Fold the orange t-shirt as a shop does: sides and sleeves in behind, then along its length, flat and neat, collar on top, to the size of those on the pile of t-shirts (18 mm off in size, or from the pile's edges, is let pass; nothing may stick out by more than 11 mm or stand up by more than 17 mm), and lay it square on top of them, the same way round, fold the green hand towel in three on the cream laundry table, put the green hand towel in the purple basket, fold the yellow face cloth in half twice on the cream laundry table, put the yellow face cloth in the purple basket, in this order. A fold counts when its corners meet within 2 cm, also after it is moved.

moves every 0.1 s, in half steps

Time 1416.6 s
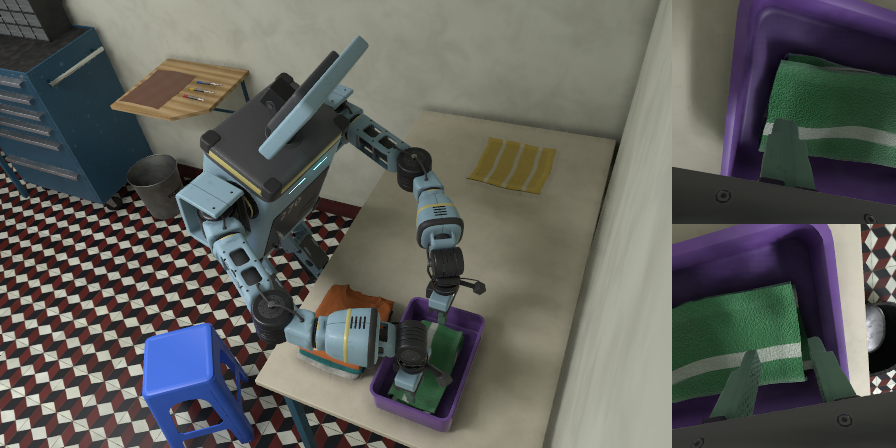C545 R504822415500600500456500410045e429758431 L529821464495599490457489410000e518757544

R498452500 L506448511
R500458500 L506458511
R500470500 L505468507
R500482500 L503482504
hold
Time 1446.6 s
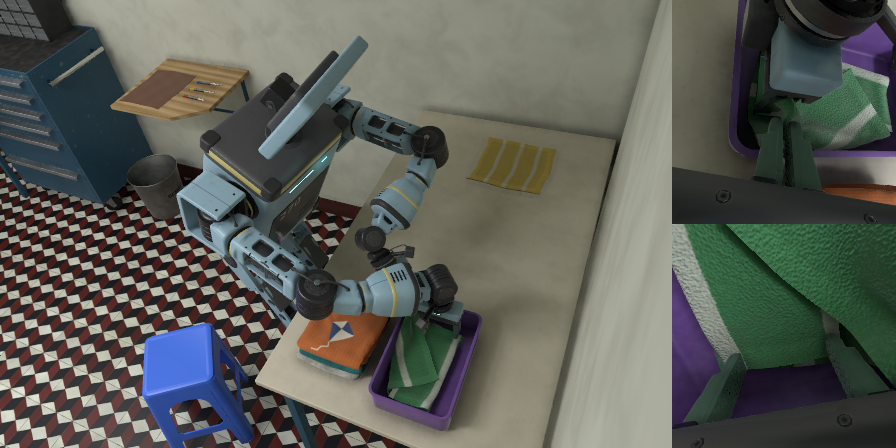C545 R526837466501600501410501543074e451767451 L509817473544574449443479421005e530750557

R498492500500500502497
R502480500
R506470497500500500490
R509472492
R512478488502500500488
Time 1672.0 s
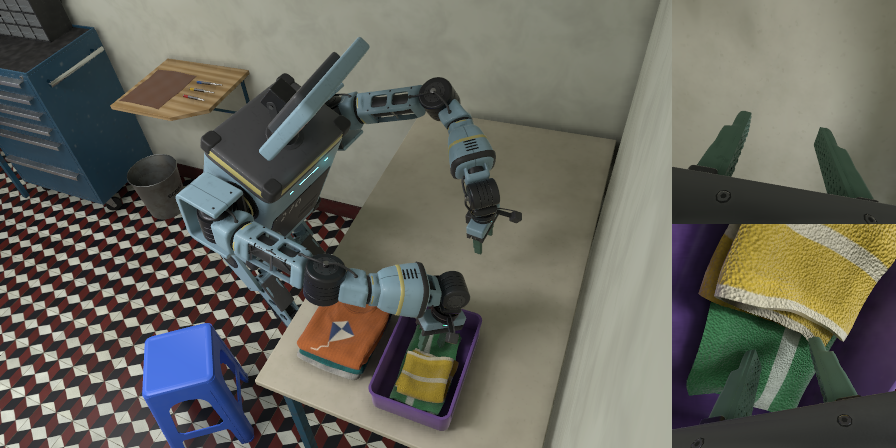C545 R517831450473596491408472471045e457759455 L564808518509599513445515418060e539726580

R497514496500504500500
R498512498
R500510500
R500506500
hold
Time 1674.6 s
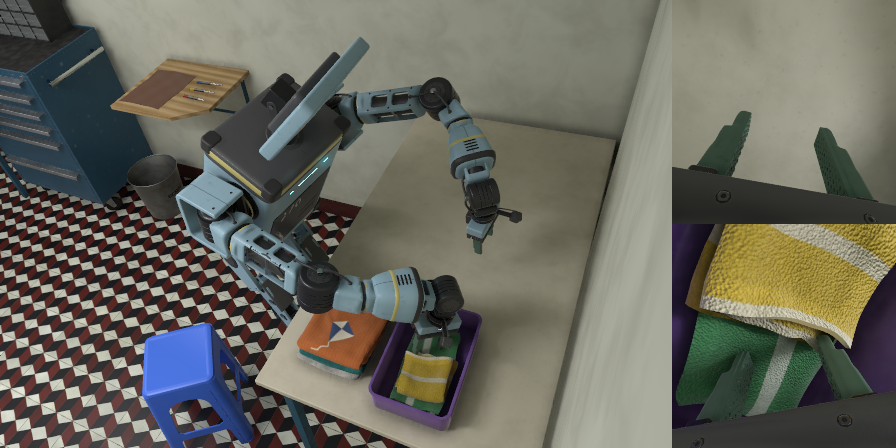C545 R515832449476597493407475471059e453759450 L564808518509599513445515418060e539726580

R503478504
R502478502500498500497
R500482498501486496500
R495488495505472493497
R493492495505466493500
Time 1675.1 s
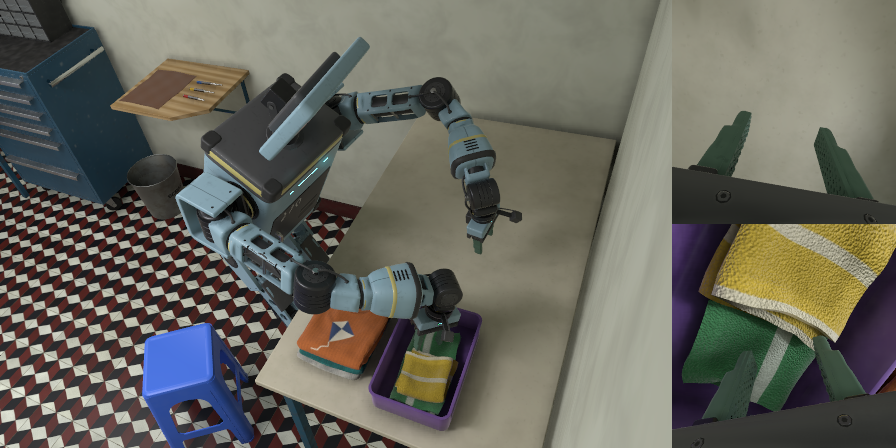C545 R515827449480598492410478461053e451756447 L564808518509599513445515418060e539726580

R493492495505466493500
R493492497507468493500
R493492497507468491495
R493492497505466491500
R491492495505466493497
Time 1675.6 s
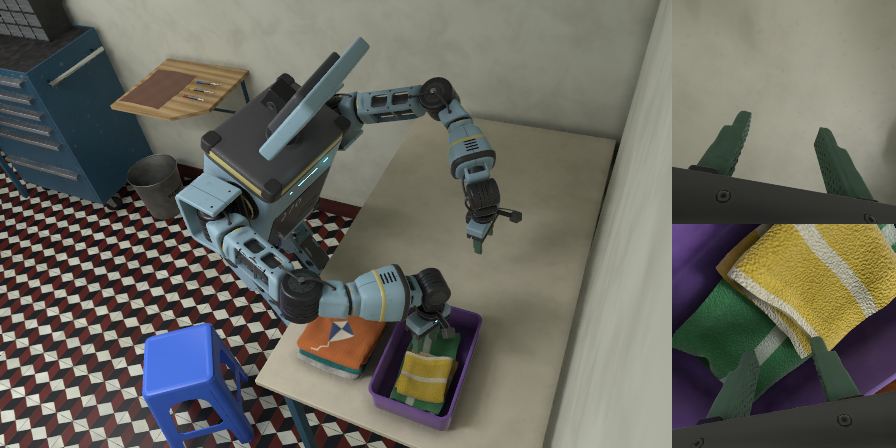C545 R513825448490599492426487434048e444754440 L564808518509599513445515418060e539726580

R493492497507466493500
R493494497505468493500
R496496499503482495500
hold
R500500500500500500500
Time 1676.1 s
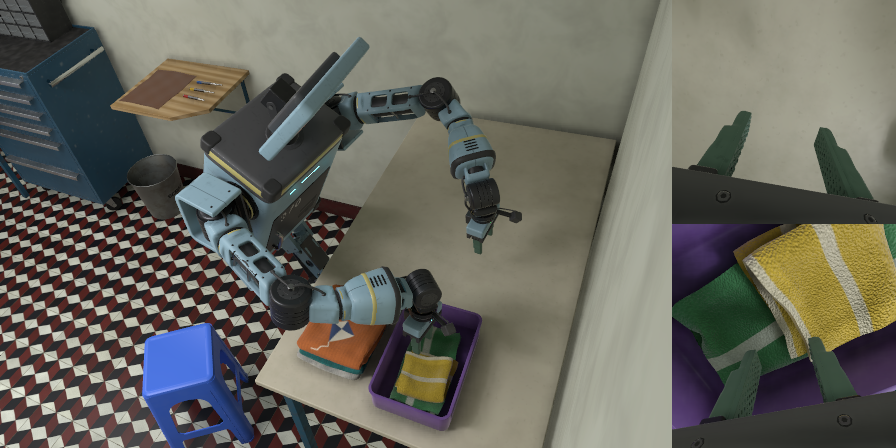C545 R512823447496600494442493419045e439753436 L564808518509599513445515418060e539726580

hold
R500500500500500500503
R502500498498504502500
R503500495498510502505
R507502495497516505500
R509502492497520505506
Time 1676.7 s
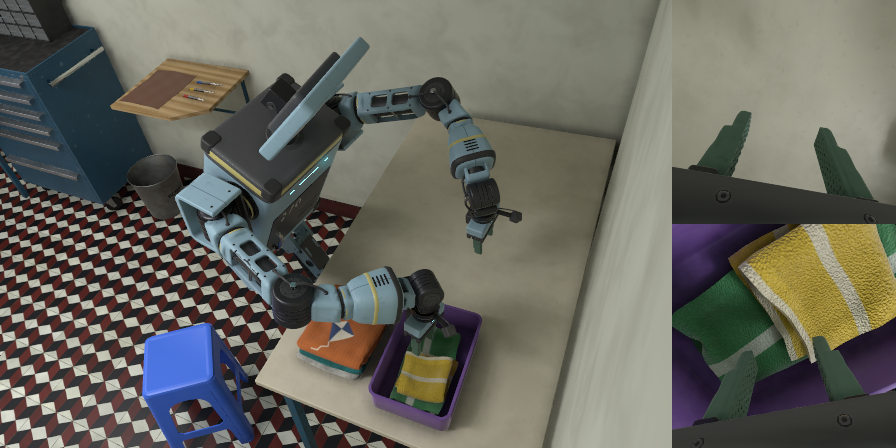C545 R513823446494600493436491423052e441753438 L564808518509599513445515418060e539726580

R509504492495524507500
R507504491495526507506
R507506493495526507500
R505508493493526507505
R503508495493526507500
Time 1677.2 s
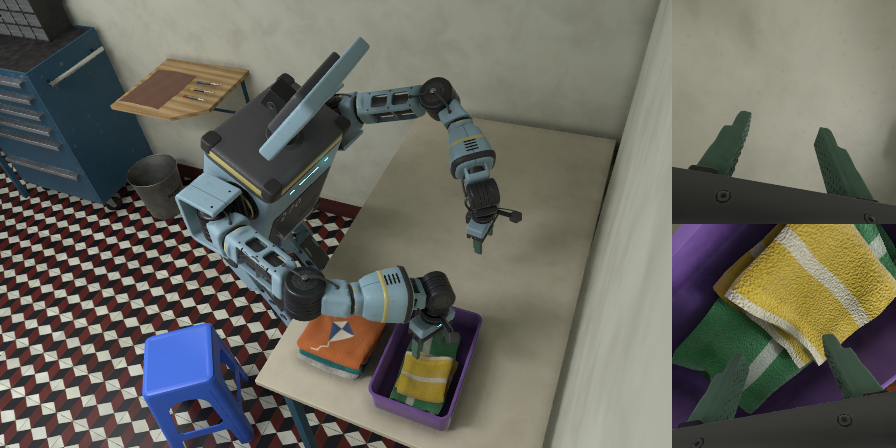C545 R515825444485598491421483441069e447754443 L564808518509599513445515418060e539726580

R503508495495526507506
R502508498495526507500
R500510498495524507500
R500512500496514503500
R500516500498504500500
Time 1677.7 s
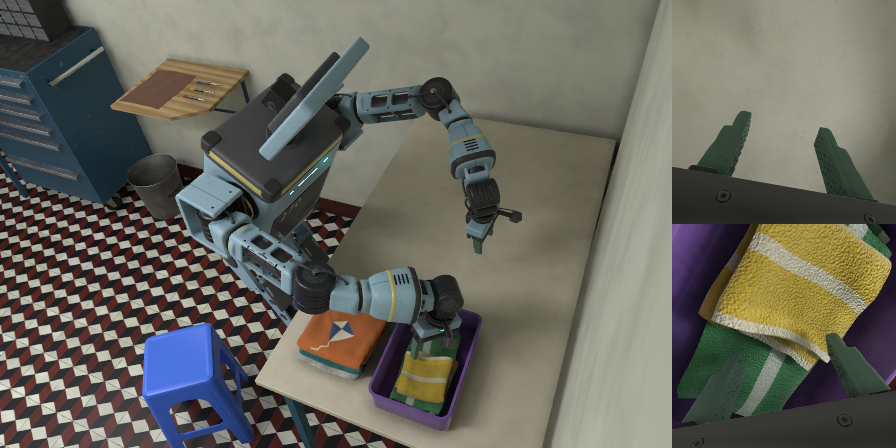C545 R515827444478597490411476460075e451756448 L564808518509599513445515418060e539726580

R500518498
R500520500
R500518500
R500514500
R500510500
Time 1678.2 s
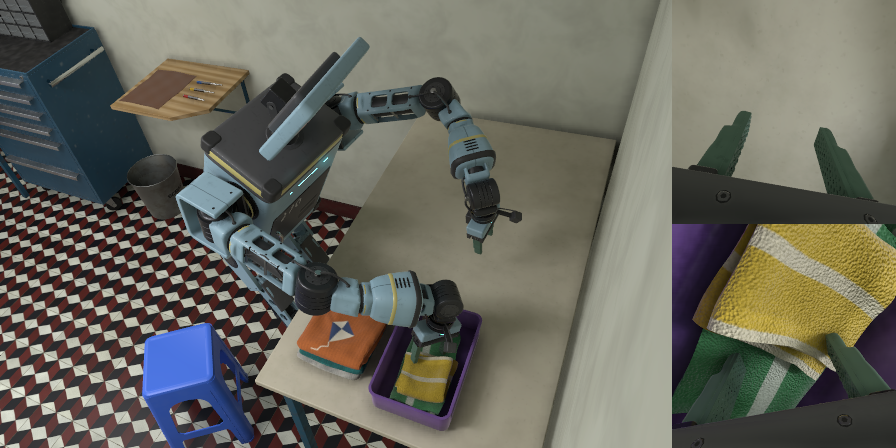C545 R515832444478597490412476460075e452759449 L564808518509599513445515418060e539726580

R500508500
R502506500
hold
hold
hold
R500500502500500500496
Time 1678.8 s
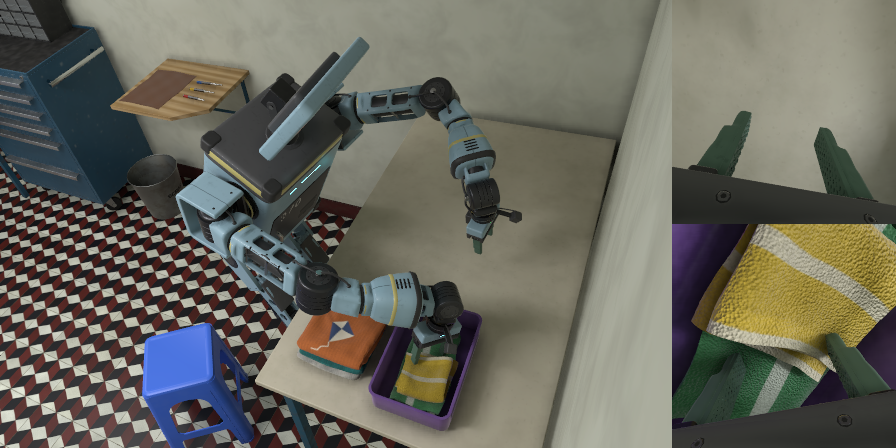C545 R515833444478597490412476460075e452760450 L564808518509599513445515418060e539726580

R502500502498500502493
R504500501
R504502501498500502496
R504502501499500504500
R504500501499500504497
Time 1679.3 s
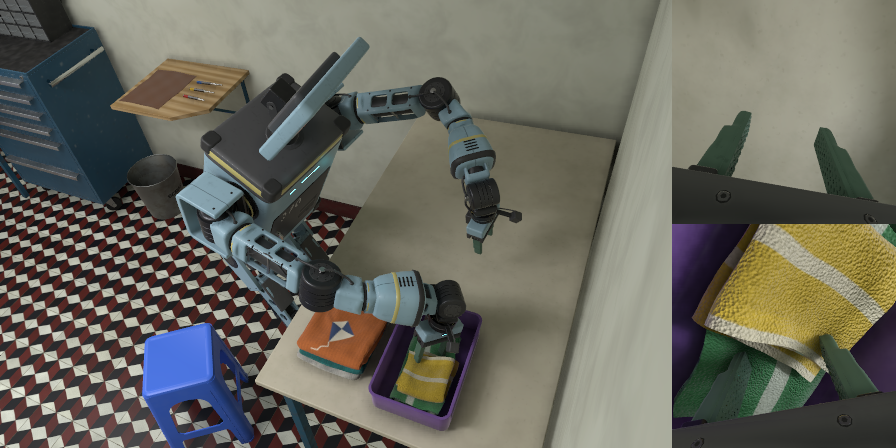C545 R516833444476596489412473461064e454760453 L564808518509599513445515418060e539726580

R505500503
R504500501498500502500
hold
hold
R500502500
hold
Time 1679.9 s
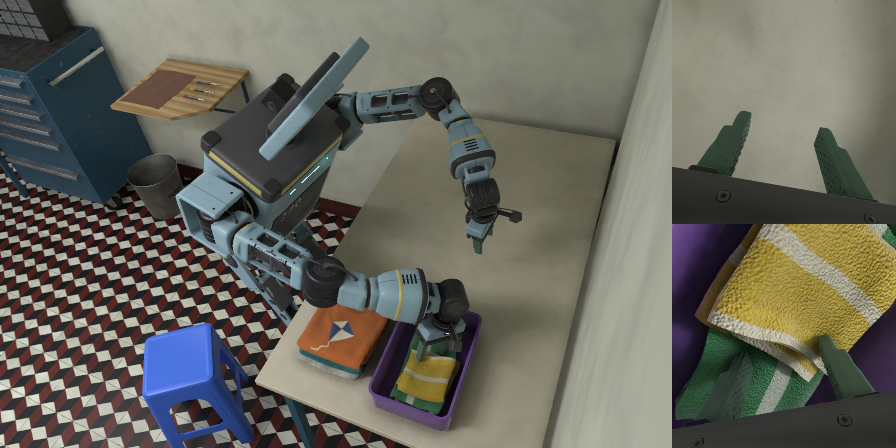C545 R517833444474596488413471461061e456760455 L564808518509599513445515418060e539726580

hold
hold
R498500500502500500503
R496500499502500498507
R496500499501500496500
R497502496501500496503
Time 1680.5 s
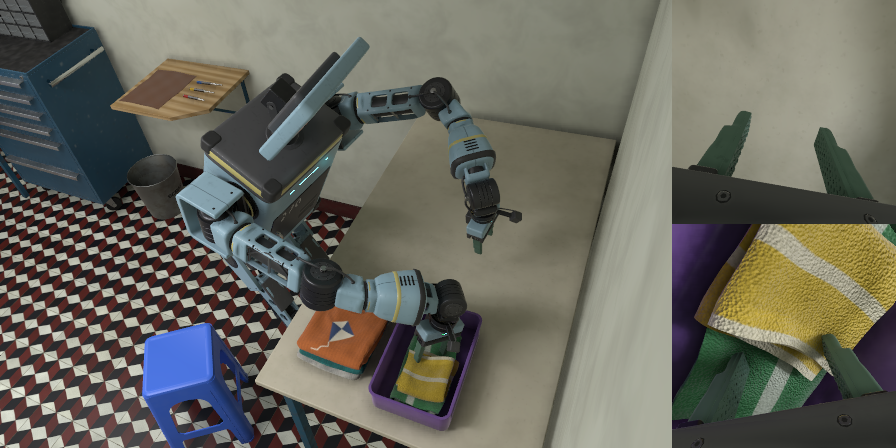C545 R516833444476596489412473460071e455760453 L564808518509599513445515418060e539726580

R495502497502500498500
R496502499502500498504
R496500499
R496500499502500498503
R495502497
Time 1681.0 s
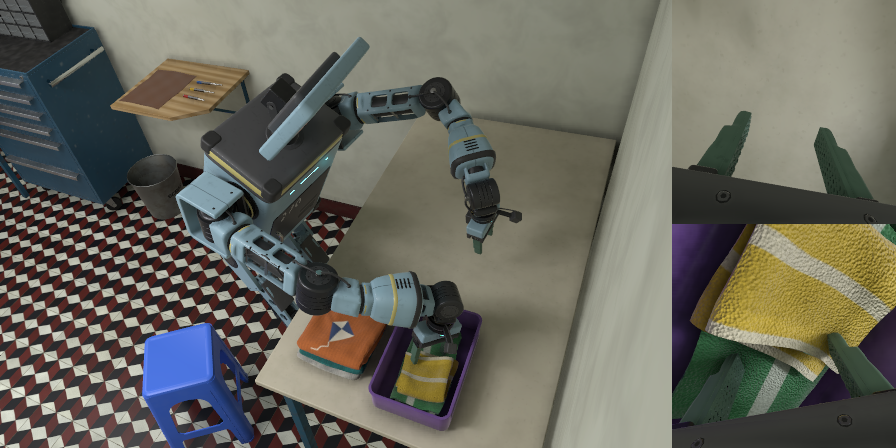C545 R515833444478597490411476460078e452760450 L564808518509599513445515418060e539726580

hold
R498502500500500498500
hold
hold
hold
R500498498
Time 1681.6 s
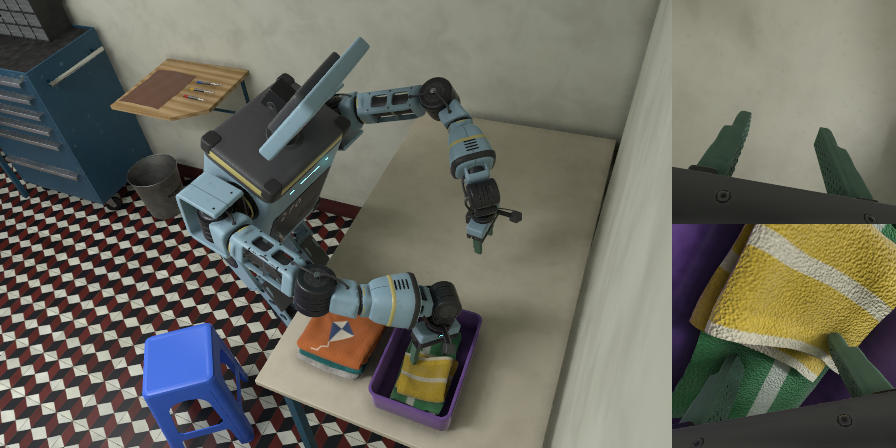C545 R515833444479597490411477460078e451760449 L564808518509599513445515418060e539726580

R500494498
R500488500
R500484500
R500480500
R500478500500500500497
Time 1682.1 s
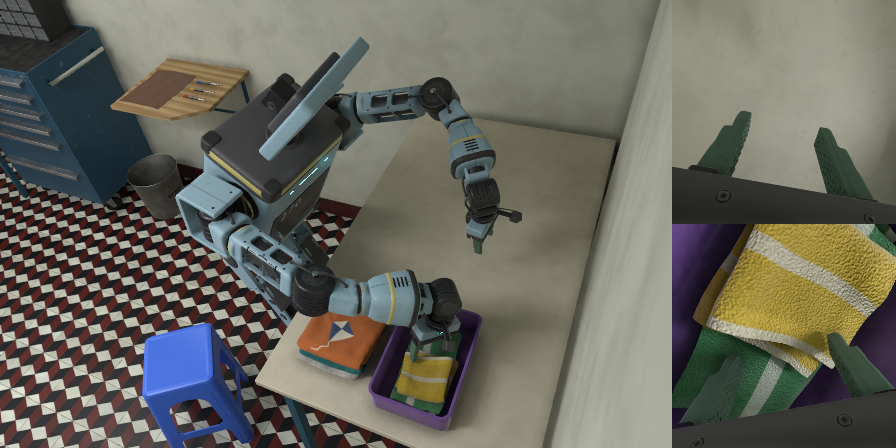C545 R515829443479597490411477460077e451758448 L564808518509599513445515418060e539726580

R500480500502496500497
R500484502504492497495
R498490500507484491500
R494492499510476488495
R489494498512472486500
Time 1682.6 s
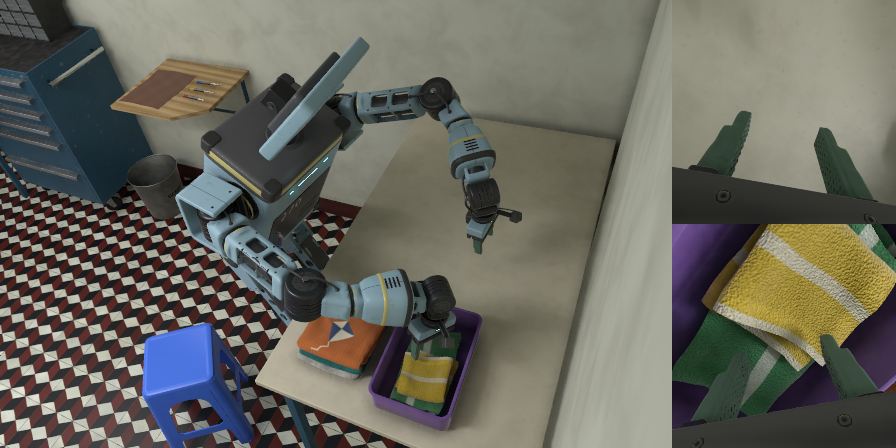C545 R514826444487599494417485446065e446755443 L564808518509599513445515418060e539726580

R488494500512472486494
R484494499512472486500
R481496497512474486494e454494465
R481498497512474488500
R481496497512472488494
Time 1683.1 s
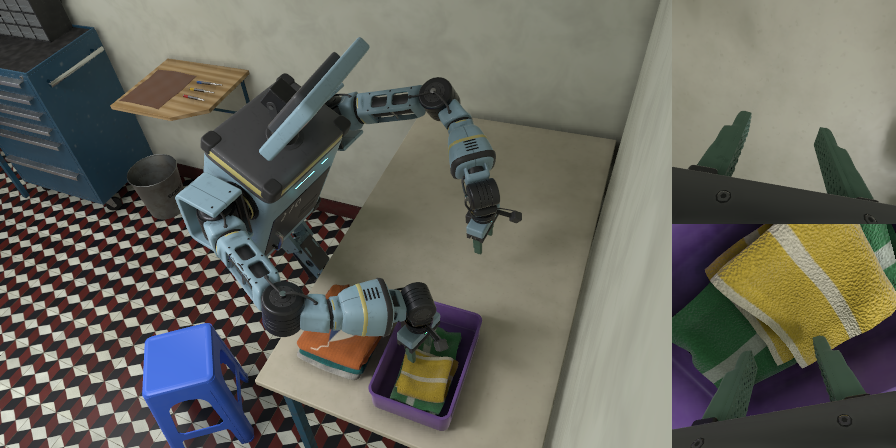C545 R509824443500600503433502426047e434754433 L564808518509599513445515418060e539726580

R484498499512472486500
R485500496512474486497
R489502496513476490500
R491508497511478492500
R493514497509482492500
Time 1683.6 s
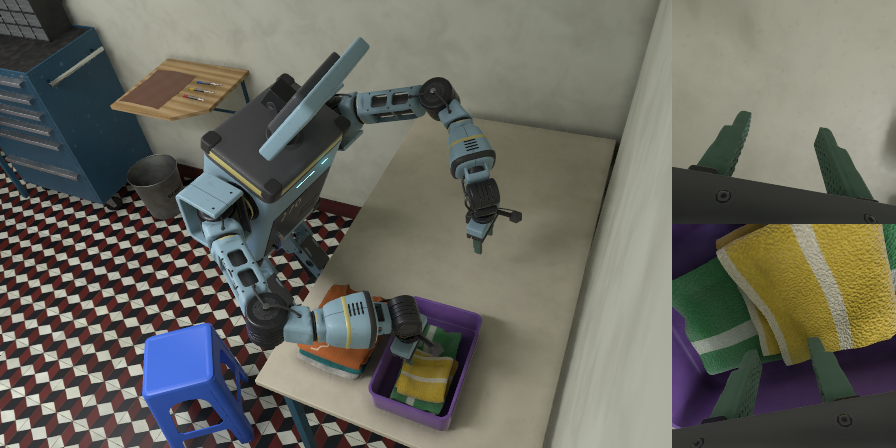C545 R506825442508599515453517414044e425757428 L564808518509599513445515418060e539726580

R494520499507486495500
R496520499506492497500
R500516500502498500497
R502514500500500502497
R500510500
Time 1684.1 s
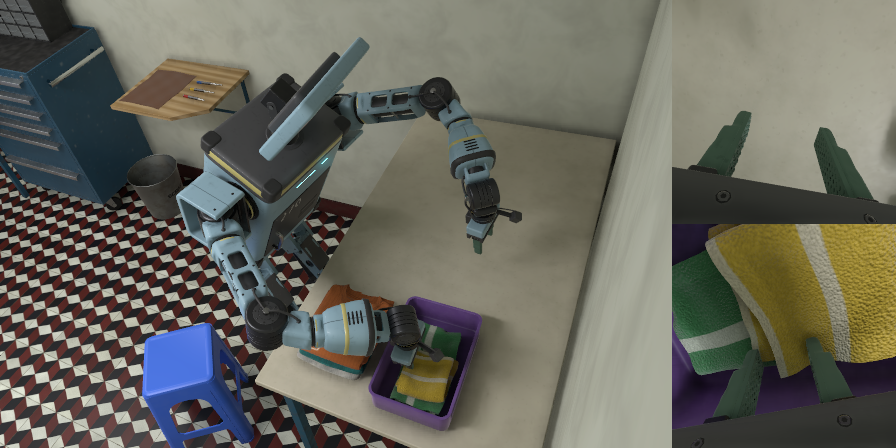C545 R505830442509598519457521412041e424760428 L564808518509599513445515418060e539726580

R500506500
R500502500
hold
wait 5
R499502496498500500494
R497504494498500500488
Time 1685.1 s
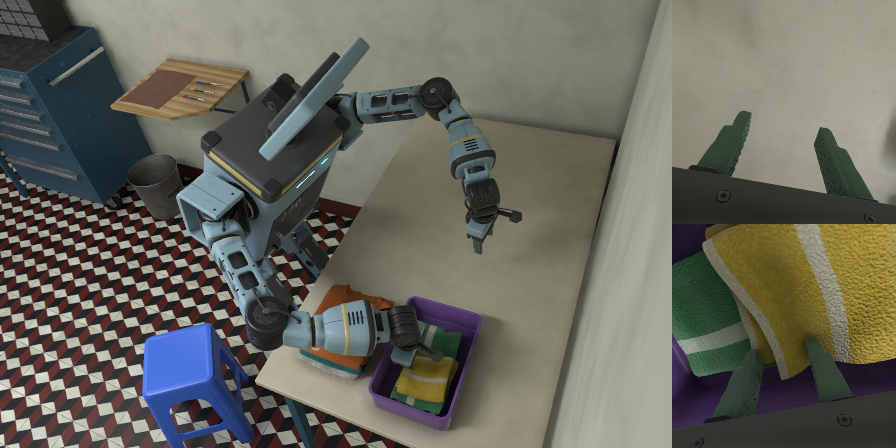C545 R505830442508598518457520412037e425760428 L564808518509599513445515418060e539726580

R497504494
R497504494504500497493
R497502492508500497500
R497500492509500494500
hold
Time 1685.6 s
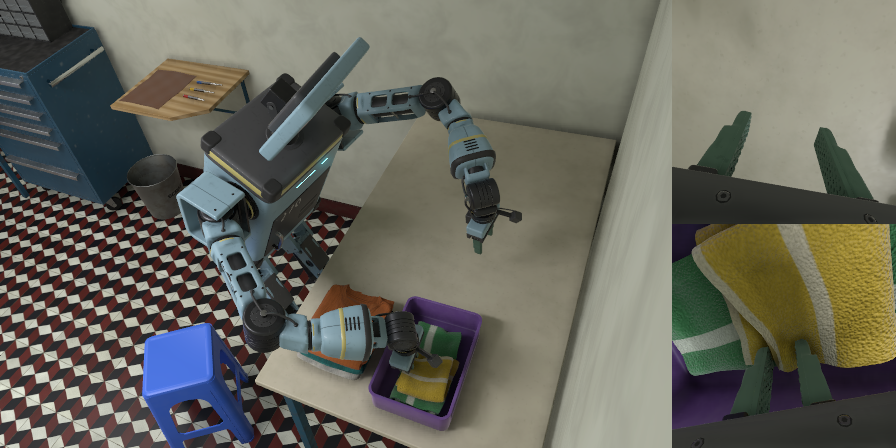C545 R504831440511597522458525413022e422761427 L564808518509599513445515418060e539726580

hold
R500502500502500500500
hold
hold
R501500504498500502512
